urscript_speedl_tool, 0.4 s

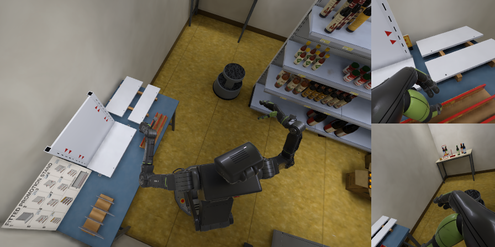R 542 903 504, -83 50 24, 24 -7 97, 96, tips 15 -12 123, 21 106 124, 4 106 125, -13 107 122, -28 104 102. L -199 1254 520, 21 90 39, 92 -4 -40, 19, tips 15 -30 125, 24 -64 125, 6 -63 126, -10 -40 66, -21 -39 60. Base. Camera 1394, 7 91 40, 100 -8 0

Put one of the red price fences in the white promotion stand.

speedl(in_tool([-0.001, 0.002, 0.000, 0.00, 0.00, 0.00]), a=5) # right
rq_move(0) # right
set_thumb([0.000, 0.000, 0.000]) # right
set_index([0.000, 0.000, 0.000]) # right
set_middle([0.000, 0.000, 0.000]) # right
set_ring([0.000, 0.000, 0.000]) # right
set_little([0.000, 0.000, 0.000]) # right
speedl(in_tool([-0.021, -0.018, 0.092, 0.12, -0.24, -0.08]), a=5) # left
rq_move(206) # left
set_thumb([0.000, 0.000, 0.000]) # left
set_index([0.000, 0.000, 0.000]) # left
set_middle([0.000, 0.000, 0.000]) # left
set_ring([0.000, 0.000, 0.000]) # left
set_little([0.000, 0.000, 0.000]) # left
set_base([0.000, 0.000, 0.000])
